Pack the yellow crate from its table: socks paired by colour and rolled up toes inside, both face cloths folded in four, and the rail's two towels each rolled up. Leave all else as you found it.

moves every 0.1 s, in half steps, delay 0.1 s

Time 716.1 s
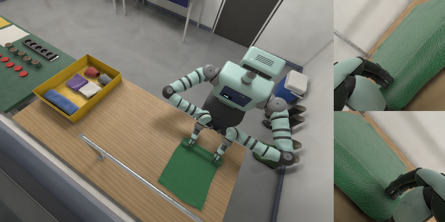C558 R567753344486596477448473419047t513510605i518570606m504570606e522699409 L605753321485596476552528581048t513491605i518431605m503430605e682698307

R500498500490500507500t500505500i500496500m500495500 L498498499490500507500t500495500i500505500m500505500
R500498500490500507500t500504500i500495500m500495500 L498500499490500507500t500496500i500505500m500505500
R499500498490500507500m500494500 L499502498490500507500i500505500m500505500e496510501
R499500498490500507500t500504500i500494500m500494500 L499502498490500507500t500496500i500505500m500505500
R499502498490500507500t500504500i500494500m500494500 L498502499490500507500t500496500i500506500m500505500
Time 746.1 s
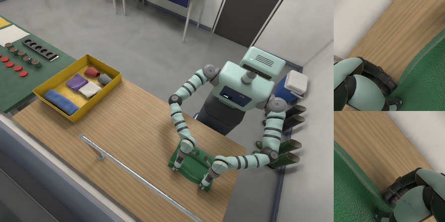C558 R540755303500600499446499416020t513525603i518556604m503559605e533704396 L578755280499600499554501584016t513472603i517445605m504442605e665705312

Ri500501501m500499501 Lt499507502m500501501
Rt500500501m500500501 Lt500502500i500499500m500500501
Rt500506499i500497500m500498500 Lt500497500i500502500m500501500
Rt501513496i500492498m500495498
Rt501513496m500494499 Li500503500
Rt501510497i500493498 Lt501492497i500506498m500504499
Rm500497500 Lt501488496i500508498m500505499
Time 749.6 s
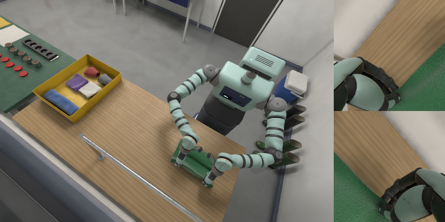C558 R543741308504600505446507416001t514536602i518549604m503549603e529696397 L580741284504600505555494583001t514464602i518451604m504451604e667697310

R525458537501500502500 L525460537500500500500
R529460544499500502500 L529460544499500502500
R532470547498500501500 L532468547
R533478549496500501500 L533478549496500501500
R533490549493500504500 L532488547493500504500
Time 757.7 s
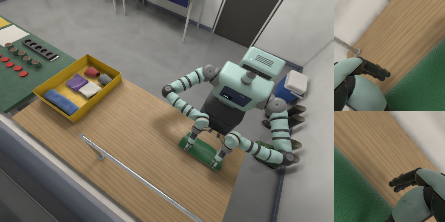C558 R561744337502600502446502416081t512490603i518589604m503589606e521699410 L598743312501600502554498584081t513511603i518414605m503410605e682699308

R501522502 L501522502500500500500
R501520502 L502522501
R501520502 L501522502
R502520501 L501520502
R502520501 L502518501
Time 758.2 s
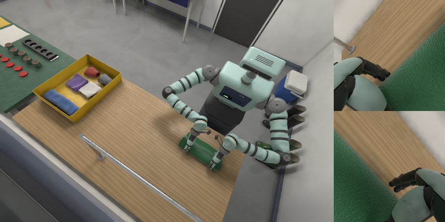C558 R561751337502600503446503416081t512490603i518589604m503589606e522704411 L598751312501600502554498584081t513511603i518414605m503410605e682705309

R501514502 L502514501
R501508502t500502501i500498501m500498500 L501510502t500498501i500499500m500503500
Rt500504501i499495502m500499500
Rt500502501i500496501m500499500 Lt500496501i500501500
R501498502t500503501i500498501
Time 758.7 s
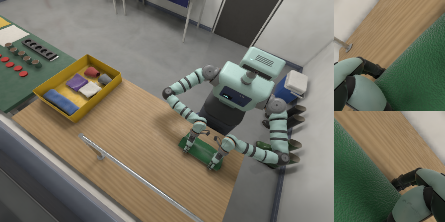C558 R561754337502600503446503416081t512491604i518586605m503588606e523706412 L598754312501600502554498584081t513509604i518414605m503413605e683707309

Rt500509502i500496501m500498500 L502496501502500499500t500491502i500506501m500503500
Rt500516503i500491502m500494500 Lt500485503i500509502m500506500
R502496501502500499500t500517503i499489502m500493501 L501498502t500483503i500510502m500507500
Rt500514501m500495500 Lt500486502i500509501m500506500
R501498502i500495500m500497500 Lt501490501
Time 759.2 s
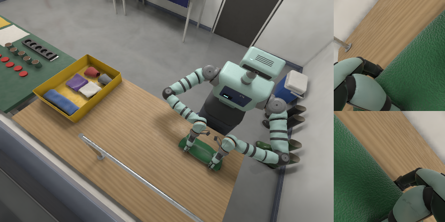C558 R561754337502600504446504416058t512508607i517575608m503582606e523706411 L598754312501600503554497584058t512493607i518425607m503420605e683706309

R501498502499500498500t501506500 Li500504499m500502500
Rt501504499i500497499m500498500 L500498500501500498500t500495499i500503499m500502500
Rt500504499i500497499m500498500 Lt500495499m500502500
Rt500504499m500497500 Lt500495499i500503500m500503500
Rt500505499i500496500m500496500 Lt500495499i500504500m500504500
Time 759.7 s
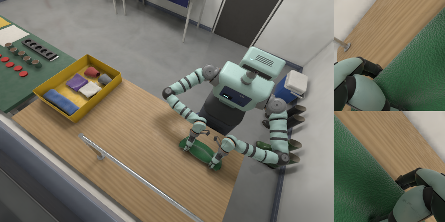C558 R561754337503600503446504416049t513513606i517571606m503579606e522706412 L598754312503600504554495584048t513487606i518430606m503423605e682706309

R501498502502500499500t500506498i500495499m500495499 Lt500495498i500504499
Rt500506498i500494499m500495499 Li500504499m500503499
Rt500509497i500490498m500489499 Lt501488496i500514497m500512499
Rt500506499 L501496502502500499500t500493498i500510498m500510499
Rt500503499m500492500 Lt499505500i500499500m500501501
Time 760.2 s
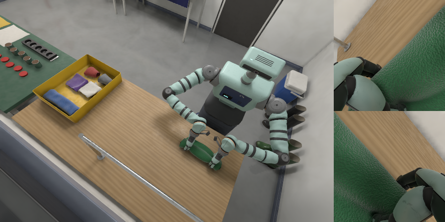C558 R561754337503600504446505416031t513521604i518562605m503567605e523706411 L598754312503600505554495584029t513479604i518440604m504434605e682706309

Rt500501500 Lt499508501i500495501m500501501
R501496502502500499500i500498500m500497500 Lt499505501i500498501m500503501
Rt499500500 L502498501t500499500i500501500m500501500
Rt499500500i500499500 Lt501492499i500505499m500501499
Rt500499500 Lt501487498i500508499m500502499
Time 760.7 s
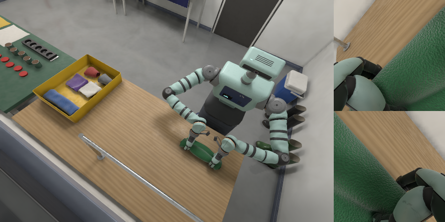C558 R561754337503600505446506416030t513519604i518560605m503563605e523705411 L598754312503600505554494584036t513484605i518437605m504435605e682706309

Lt501489498
Lt500494499i500504500
Ri500500501 Lt500497500m500502500
Rt499500500 Lt500498500
R502498499 Lt500499500i500501500
R502496499m500498500 Lt500501500i500499500m500502500
R500494500498500501500t500503500i500496499m500499500 L503494503t499503500
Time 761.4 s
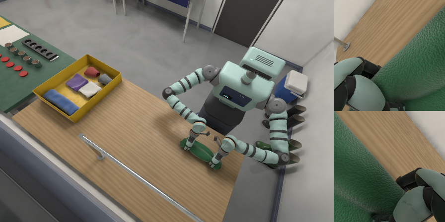C558 R561754337503600505446506416032t513518604i518561606m503563605e523705411 L598754312503600505554494584028t513479604i518440605m504437605e682706309

R500494500t500507499i500493498m500498500 L503492503m500503500
R501490502t501510498i500492498 L503490503
R501486502m500498500 L501486502m500503500
R500478500t500505499 L500478500
R502470499t500502500i500497500 L500470500
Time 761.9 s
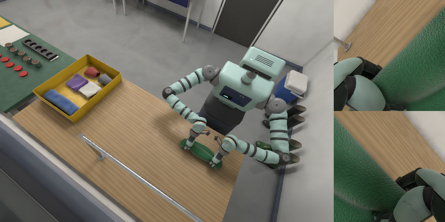C558 R561751337503600505446506416023t513523603i518556605m503561605e522704411 L599751312503600505554494584031t513483604i518439605m504440605e682704309

R502464499t500501500i500498500 L500464500
R500462500498500501500t500500501i500499500 L500462500t500498500
R500460500497500503500 L500460500498500501500i499501500
R500458500497500503500t499500500 L500458500496500501500
R500456500497500503500 L500454500494500502500t500498500
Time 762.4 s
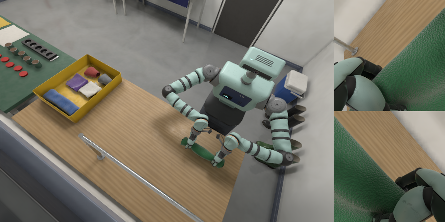C558 R560741336502600503446503416026t513520605i518557605m503561605e521698410 L598741312502600503554496584030t513483605i517440605m504440605e682698307

R500454500497500503500 L500452500495500504500
R499450498497500503500 L499450498497500503500t500498500m499500500
R499446498495500504500i500499500 L499448498497500503500t500497500
R498442499 L498444499495500504500i501501500
R498440499497500503500 L498440499
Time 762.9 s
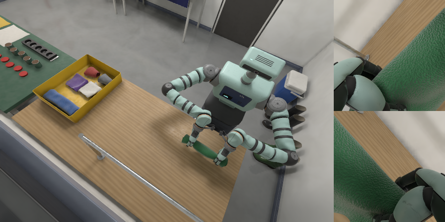C558 R560730335499600499446499416027t513519604i518557605m503561605e521692409 L598730311500600500554500584030t513482605i517440605m503440605e682692307

R499438496495500504500 L497438497497500503500
R499438496t500501500 L499436496495500504500m501501499
R499438496496500501500 L499438498
R499442498497500503500 L498444499496500501500
R498452499497500503500 L498452499496500501500t499499499
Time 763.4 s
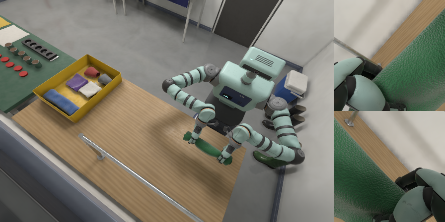C558 R559712334497600495446494416028t513519604i518557605m503561605e521680408 L597712310497600496554505584029t513481605i518440605m504440605e681680306

R498464499 L499462498
R500478500498500501500 L500478500
hold
Li499500500m500500501
hold
Lt500498500
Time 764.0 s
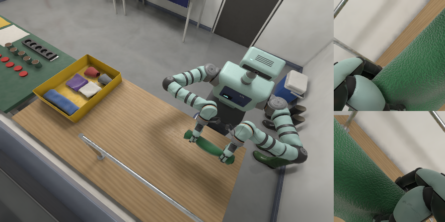C558 R559708333496600494446493416028t513519604i518557605m503561605e521677408 L596707309497600495554506584030t512481604i517440605m504439606e680677306

hold
L502496501
Lm500501499
hold
Lt501498500i501501500m500503499
Rt500506499i500496499m500498500 Lt501497500i500503500m500502500
Rt501512498i500492498m500497499 Lt501491498i500507498m500503499
Rt501517496i499489497m500495499 Lt501484496i500511497m500505498
Lt501484495i500510497m500506498
Rt500511497m500496499 Lt501487497
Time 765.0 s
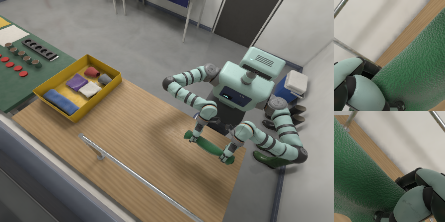C558 R559708333496600494446493416018t514526603i517554605m503558605e521677408 L596707309497600495554506584018t513475603i518446604m504443604e680677306

Rt500507498i500494498 Lt501490498i499506499
Rt500505499i500495499m500498500 Lt501492498i500505499m500502500
Rt500503500i500496500m500499500 Lt501493498i500504499
Rt499502500i500497500 Lt500495499i500503500m500502500
Rt499502500 Lt500497499i500502500
Rt499502500i500497500 Lt500499500i500501500m500501500
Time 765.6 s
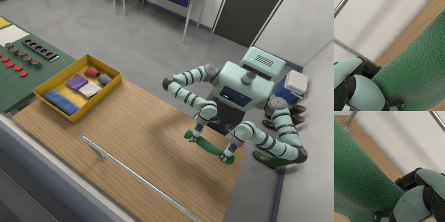C558 R559708333496600494446493416021t513523604i518555605m503558605e521677408 L596707309497600495554506584019t513476604i518445605m504444605e680677306

Rt499502500 Li500501500 B500499500
Ri500498499m500499500 Lt500498500 B500496500
Rt500503499i500497499 Lt500498500i500501500 B500492500
Rt500503499 L499496504498500501500t500498500i500501500 B500487500
L497496505 B500482500
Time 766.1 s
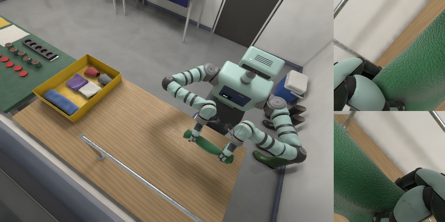C558 R557708334496600494446493416022t513522605i518555606m503559605e519677409 L595707310497600495554506584022t513478605i518444605m504444605e679677307

Rt500502500i500498500 B501478501
Lt500498499 B501473501
B500469500
Li500501500 B500465500
Lt500498500 B501461501
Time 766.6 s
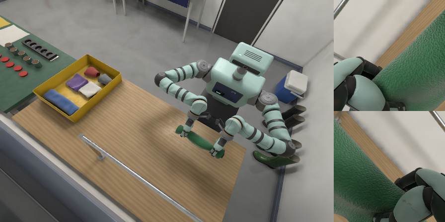C558 R543708343496600494446493416023t513521605i518555606m503558605e505677418 L581707318497600494554507584023t513479604i518444605m504444605e664677316

B501457501
B501453500
B502449500
B502446501
B501443501
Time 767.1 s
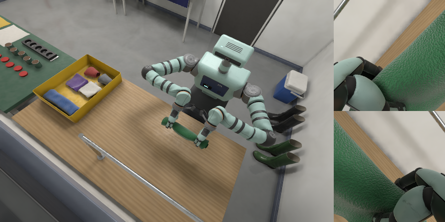C558 R520708356496600494446493416023t513521605i518555606m503558605e482677431 L558707332497600494554507584023t513479605i518444605m504444605e642677330

B501440501
B501438501
B501435501
B502433501
B502431501
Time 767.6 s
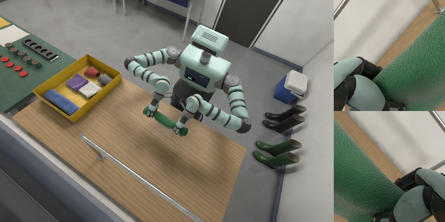C558 R491707374496600494446493416023t513521605i518555606m503558605e452677449 L529707350497600494553507584023t513479605i518444605m504444605e612677348

B502429501
B502428501
B501427501
B501426501
B502426501
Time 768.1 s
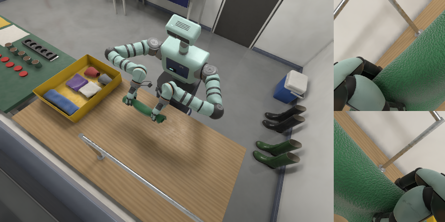C558 R456708394496600494447493416023t513521605i518555606m503558605e418677468 L494707370497600494553507585023t513479605i518444605m504444605e578677368

B502426501
B502426501
B502426501
B501427501
B501428501
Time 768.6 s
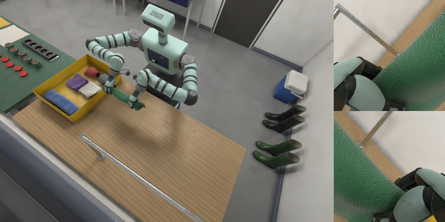C558 R421708414496600494447493415023t513521605i518555606m503558605e383677488 L459708390497600494553507585023t513479605i518444605m504444605e544677389

B502429501
B502431501
B501433501
B501435501
B502438501
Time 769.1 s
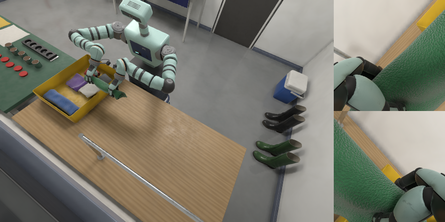C558 R389708433497600494447493415023t513521605i518555606m503558605e350677507 L427707409497600494552507585023t513479605i518444605m504444605e512677408

B502440501
B501443501
B501447501
B501450501
B501453501
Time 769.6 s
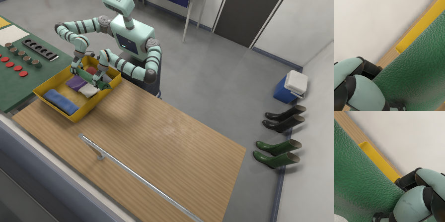C558 R363708448497600494448493415023t513521605i518555606m503558605e323677522 L401707424497600494552507585023t513479605i518444605m504444605e485677424

B501457500
B501461500
B501465501
B501469501
B501473500
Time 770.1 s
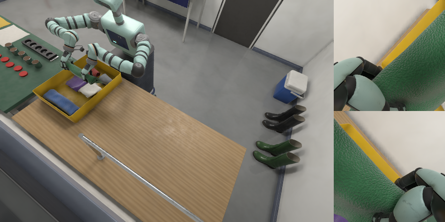C558 R345708458497600494448493415023t513521605i518555606m503558605e305677532 L383707435497600494552507585023t513479605i518444605m504444605e467677434

B500478500
B500482500
B500487500
B500492500
hold
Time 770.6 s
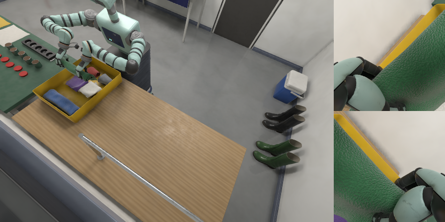C558 R337708462497600494448493415023t513521605i518555606m503558605e297677536 L375707439497600494552507585023t513479605i518444605m504444605e460677438

hold
hold
hold
hold
R488500489498500501500 L488500489498500501500
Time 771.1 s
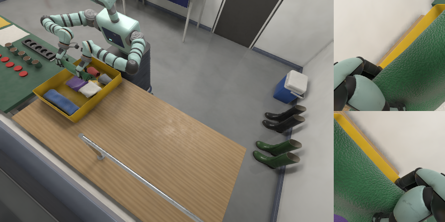C558 R337708462496600494448493415023t513521605i518555606m503558605e297677536 L376707439497600494552507585023t513479605i518444605m504444605e460677438

R478502473495500504500 L477502471495500504500
R472506460493500504500 L470506459493500504500
R468508453491500505500 L466508452491502507500
R463510450490502507500 L465512450490502507500
R464512452490502507500 L463514450490500507500
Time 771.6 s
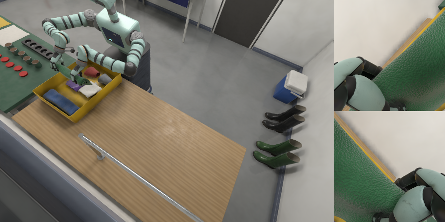C558 R330710452493599489448487416023t513521605i518555606m503558605e298682535 L368710428494599489552513584023t513479605i518444605m504444605e456682439

R465514456490500507500 L464516454490500507500
R467516457488500508500 L467516455488502508500
R470518461488500508500 L472518458488502508500
R473520464490500507500 L475520461488500508500
R476520467490500507500 L476520465488500510500
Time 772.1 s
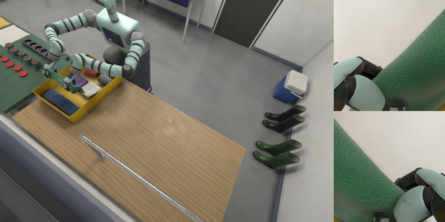C558 R321715439487597480449476418023t513521605i518555606m503558605e300689532 L359715415488597480552523582023t513479605i518444605m504444605e451689439

R479520469488500508500 L477522471490502509500
R482522474488500508500 L482522474490502507500
R485524477489502505500 L485522475488500508500
R488526479489500505500 L486526479488500508500
R489530482488500508500 L487530483490500507500
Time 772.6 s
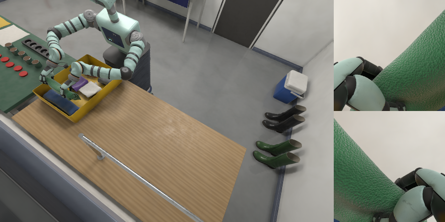C558 R314723430481594470450465421023t513521605i518555606m503558605e303696530 L352723405481593470550536579023t513479605i518444605m504444605e447696441

R490532486488500508500 L490534486490500507500
R492534488490500507500 L492534488490500507500
R496532493491500507500 L496530493491502507500
R500528500491500505500 L502528499491500507500
R507522509 L507522509
